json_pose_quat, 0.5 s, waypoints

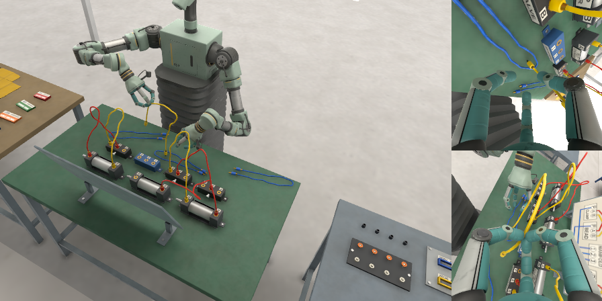R 416 7 313, 6 70 -71, 100 -9 0, 1, tips 0 -14 133, 6 3 134, -5 2 133. L 392 154 113, 21 -58 -79, 95 -7 31, 41, tips 0 29 147, 25 -14 147, -24 -14 147. Base. Camera 1335 811 1234, -64 -28 -71, -45 89 6
{"right": {"position": [0.416, 0.007, 0.313], "rotation": [0.259, -0.681, -0.624, -0.280], "gripper": 0.001, "thumb": [0.000, -0.014, 0.133], "index": [0.006, 0.003, 0.134], "middle": [-0.005, 0.002, 0.133]}, "left": {"position": [0.392, 0.154, 0.113], "rotation": [0.306, 0.724, 0.608, -0.112], "gripper": 0.041, "thumb": [0.000, 0.029, 0.147], "index": [0.025, -0.014, 0.147], "middle": [-0.024, -0.014, 0.147]}, "base": [0.000, 0.000, 0.000]}

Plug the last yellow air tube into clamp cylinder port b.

{"right": {"rotation": [0.258, -0.681, -0.625, -0.281], "gripper": 0.000, "thumb": [0.000, -0.009, 0.130], "index": [-0.001, 0.000, 0.129], "middle": [0.001, 0.000, 0.128]}, "left": {"position": [0.418, 0.103, 0.057], "rotation": [0.304, 0.850, 0.395, -0.170], "middle": [-0.025, -0.014, 0.147]}}
